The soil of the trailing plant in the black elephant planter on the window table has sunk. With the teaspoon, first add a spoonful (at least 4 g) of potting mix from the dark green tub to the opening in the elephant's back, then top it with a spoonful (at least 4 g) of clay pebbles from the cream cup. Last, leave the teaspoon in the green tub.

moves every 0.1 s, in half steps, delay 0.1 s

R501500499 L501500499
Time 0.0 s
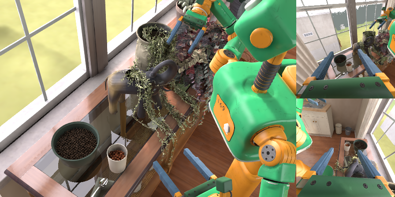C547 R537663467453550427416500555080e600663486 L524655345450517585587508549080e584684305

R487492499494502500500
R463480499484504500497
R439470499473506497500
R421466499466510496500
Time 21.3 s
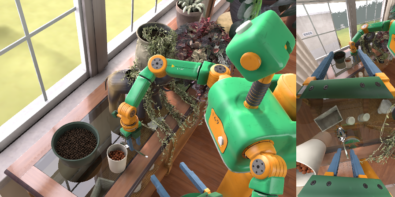C547 R504764421509599506571489570028e521675454 L524672344450517585587508549080e585701305

R508498497523494526500e494500479
R507498498521494527500e494510476
R507500498520494529500
R505500497519494530500
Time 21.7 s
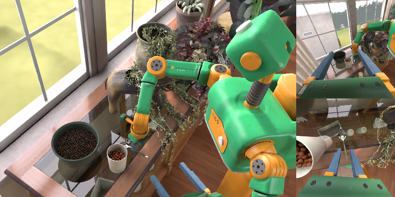C547 R505763420491598520570492571028e520675450 L524672344450517585587508549080e585701305

R504498498519494530500e495514461
R504498498519494530500
R504500498519492530500e500530455
R503500497522492530500
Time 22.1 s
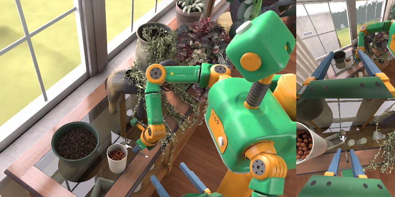C547 R505763420468589532567497574028e519679442 L524672344450517585587508549080e585701305

R503500497522494530500e507538447
R504502498522494530500
R507504498520494529500e517546454
R505504497520494526500
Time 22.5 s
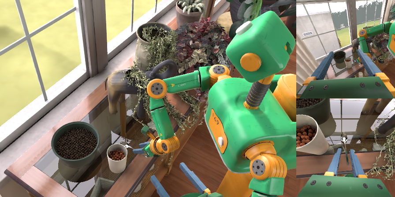C547 R506763419449575543564500577028e521687431 L524672344450517585587508549080e584701305

R504504498517496520500
R503504500511496515500
hold
hold
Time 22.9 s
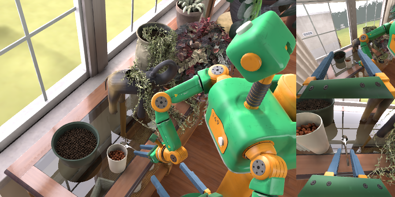C547 R507764418440564547562500578028e524693425 L524672344450517585587508549080e585701305

R501500501
hold
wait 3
R500500500
hold
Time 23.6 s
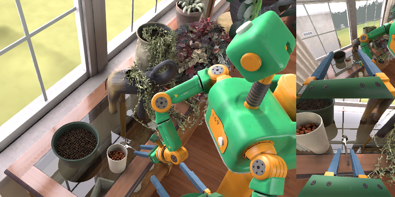C547 R507764418440565547562500579028e524693425 L524672344450517585587508549080e585701305

hold
hold
R500506506500492500500
R501510508500486500500
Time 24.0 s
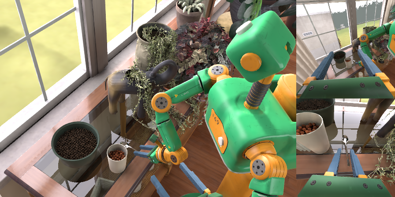C547 R506765418439565546560500580028e524693425 L524672344450517585587508549080e585701305

R501516511500480500500
R501520511500478500500
R501522511500482500500e503516518
R502522507500490500500e507522517
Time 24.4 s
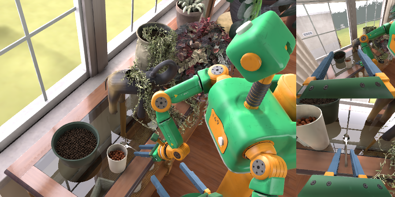C547 R506769420433564537549500587028e525695428 L524672344450517585587508549080e584701305

R500520503e508520512
R501516501e507516507
R501510501
hold
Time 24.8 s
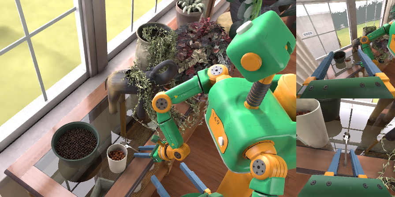C547 R506771420432563536547500588028e526698430 L525671344450517585587508549080e584701305

hold
hold
R501506501498500496488
R500504503498500496472
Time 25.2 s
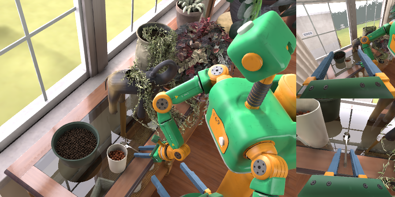C547 R506771420432564536547501588026e526698430 L525672344450517585587508549080e584701305

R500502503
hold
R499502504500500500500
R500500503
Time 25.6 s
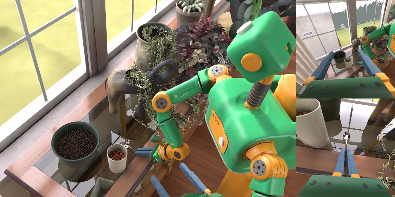C547 R506771420432564536547500588006e526697430 L524672344450517585587508549080e584701305

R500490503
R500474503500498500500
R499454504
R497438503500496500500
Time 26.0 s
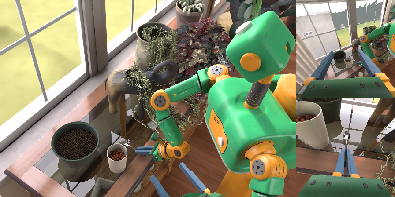C547 R505766420432565535546500589007e524694431 L524672344450517585587508549080e584701305

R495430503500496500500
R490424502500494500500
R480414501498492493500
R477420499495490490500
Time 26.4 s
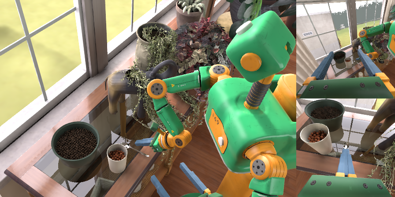C547 R503750420433567531542500591000e519681437 L524672344450517585587508549080e584701305

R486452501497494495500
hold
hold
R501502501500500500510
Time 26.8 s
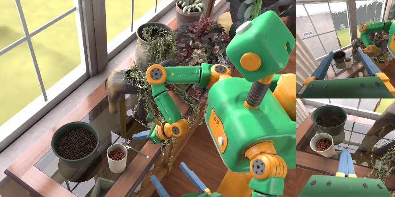C547 R501744420434570528539500592000e518676441 L524672344450517585587508549080e585701305

R504512501500500500507
R506526502500502503514
R511544502502504504500
R514560502503504505511
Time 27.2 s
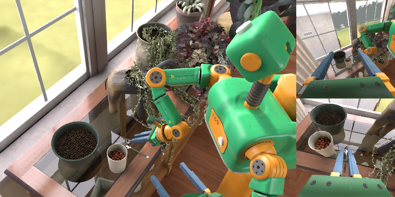C547 R502749420433568529540500591014e519680438 L524672344450517585587508549080e585701305

R517568502503504505500
R517564502503504505505
R514552502502504504500
R510536501500502503500
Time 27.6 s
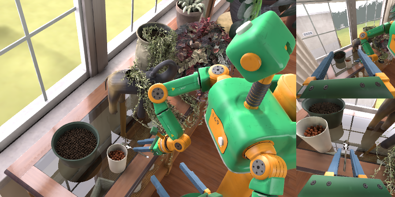C547 R505762420431564534543499590028e523692433 L524672344450517585587508549080e585701305

R506518502
R503506503
hold
hold
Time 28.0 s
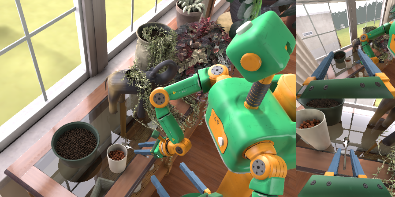C547 R505765420431564534544500590028e523694432 L524672344450517585587508549080e584701305

R501504501
R503508500
R504514501
R504516501
R504518501
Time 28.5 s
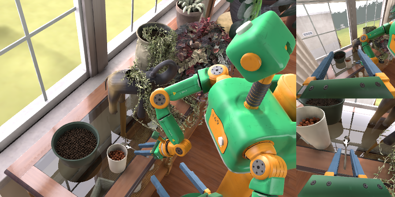C547 R506767420431564534544500590028e524696431 L524672344450517585587508549080e584701305

R501520501
R501518501
R501516501
hold
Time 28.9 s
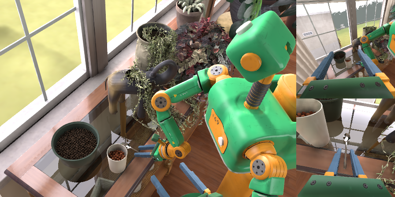C547 R506771419431564534544500590028e526698431 L524672344450517585587508549080e584701305

hold
hold
R500504503499500499488
R500502503499500499472
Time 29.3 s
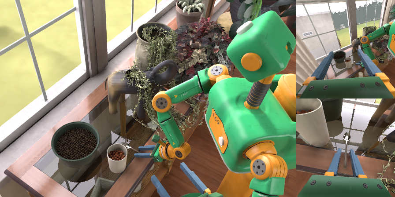C547 R506771419431564534544500590026e526698431 L524672344450517585587508549080e584701305

R500502506
hold
hold
hold
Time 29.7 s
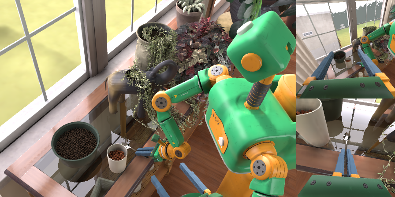C547 R506771420431564533544501590006e526698431 L524672344450517585587508549080e584701305

R500492503
R500484503
R500478503
R503478503501502501500
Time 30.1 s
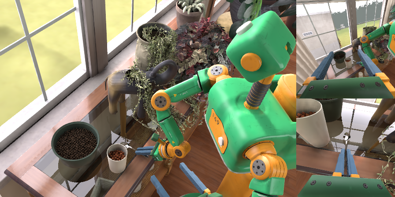C547 R506769420431565533544500590006e524696432 L524672344450517585587508549080e584701305

hold
R501494501
hold
hold
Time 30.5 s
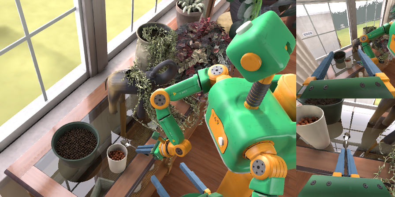C547 R506766420431564534544500590006e524695432 L524672344450517585587508549080e585701305

R500484503500498500500
R499466501
R496446502500496500500
R493432502500494500500
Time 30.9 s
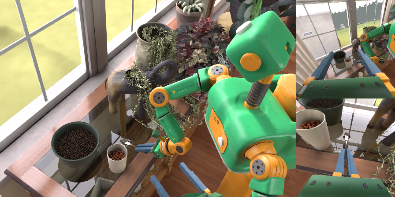C547 R506762420431565533543500590006e522691434 L524672344450517585587508549080e585701305

R487424502499492499500
R479420503497492495500
R469418502495490488500
R457418500495488482500
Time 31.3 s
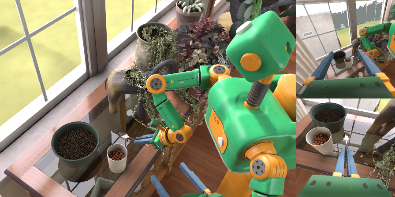C547 R502746420432568527537500593006e519676442 L524672344450517585587508549080e584701305

R446430498493484478500
R436446494493482478500
R421468489492478482500
R407486487493476486500
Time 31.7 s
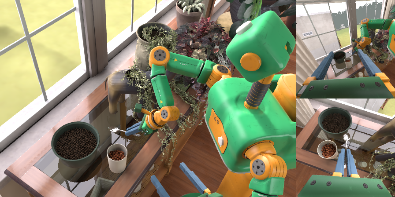C547 R490733419442580517527499596006e522663456 L524671344450517585587508549080e585701305

R401498488496478489500
R404502490496478489500
R424508492496482489500
R447510496496486489500
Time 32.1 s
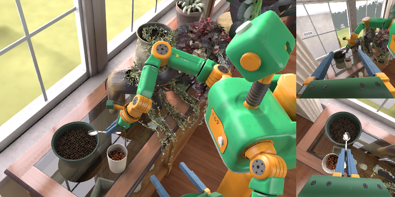C547 R470733416451587506511499599006e521663455 L524672344450517585587508549080e585701305

R466512499499490489500
R479512500499494492500
R490508499498498496500
R497502500
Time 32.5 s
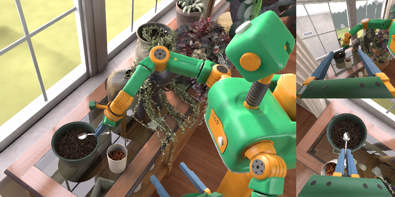C547 R464736415458591502506500600006e520666452 L524672344450517585587508549080e585701305

hold
hold
R495516503501500499500
R485534505500498497500
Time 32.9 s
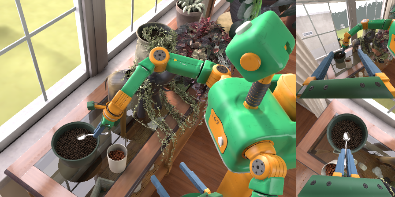C547 R463737415458591502505500600006e520667451 L524671344450517585587508549080e585701305

R475550507500500497500
R468556509500500497500
R468550509
R471538506
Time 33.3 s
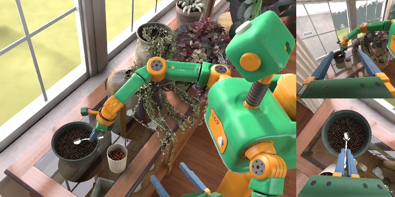C547 R457748416461592502505500600006e519675445 L524672344450517585587508549080e585701305

R473528503
R475522502500500506500
R477520501501500508500
R482518503501500508500
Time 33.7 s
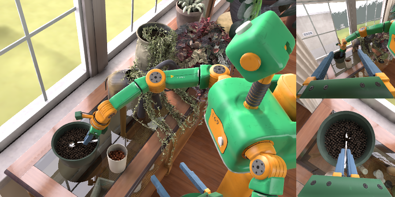C547 R451753416459591502505500600006e519682438 L524672344450517585587508549080e585701305

R485516502501500508500
R486512504502500510500
R492508503501500514500
R497506503501500517500
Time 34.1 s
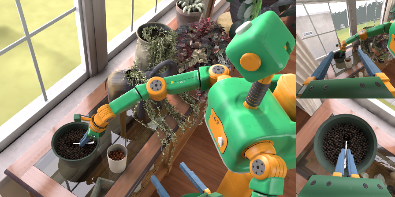C547 R447756417452588503505499600006e520685435 L524672344450517585587508549080e585701305

R504502504500500518500
R507498504500500521500
R509496502500500524500
R508494499500500524500
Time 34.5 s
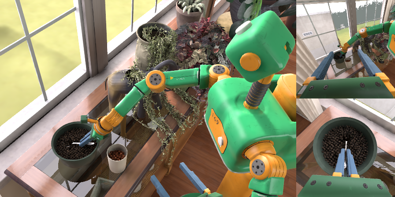C547 R447756417439579503505500600006e519682442 L524672344450517585587508549080e585701305

R506490500502500525500
R504484501502500525500
R503480500502500525500
R501480501500500524500
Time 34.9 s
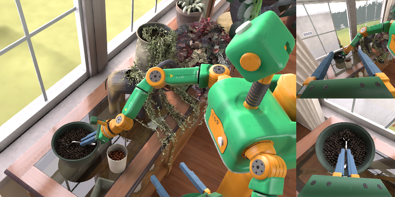C547 R448753417425566504505499600006e520682446 L524672344450517585587508549080e585701305

R501478501500500521500
R501476501501500520500
R501472501503500518500
R501470501501500517500
